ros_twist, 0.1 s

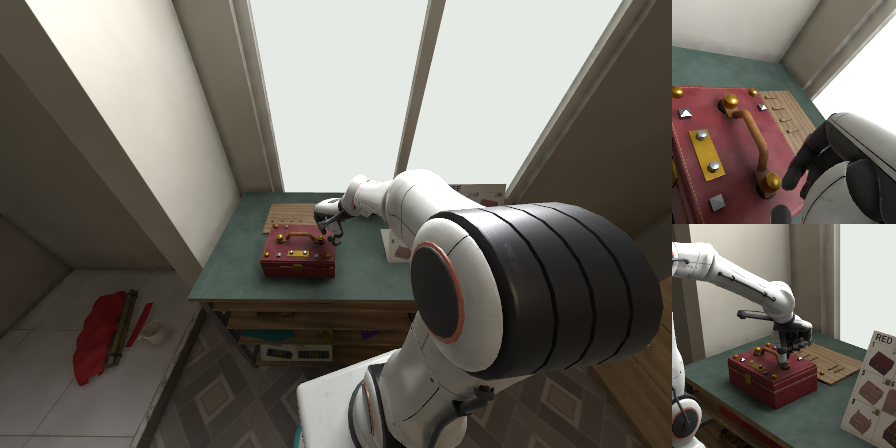R 557 -8 138, 3 1 -100, 96 28 3, 8, tips 24 45 155, 25 88 157, 9 62 105, -14 56 92, -30 55 84. Base. Camera 19 131 709, 70 -22 -67, -30 -95 0

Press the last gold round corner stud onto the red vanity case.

twist: {linear: {x: 0.237, y: -0.045, z: -0.051}, angular: {x: 0.00, y: 0.00, z: 0.00}}
gripper: {position: 0.008}
thumb: {thumb_x: 0.000, thumb_y: 0.000, thumb_z: 0.000}
index: {index_x: 0.000, index_y: 0.000, index_z: 0.000}
middle: {middle_x: 0.000, middle_y: 0.000, middle_z: 0.000}
ring: {ring_x: 0.000, ring_y: 0.000, ring_z: 0.000}
little: {little_x: 0.000, little_y: 0.000, little_z: 0.000}
cmd_vel: {linear: {x: 0.000, y: 0.000}, angular: {z: 0.00}}
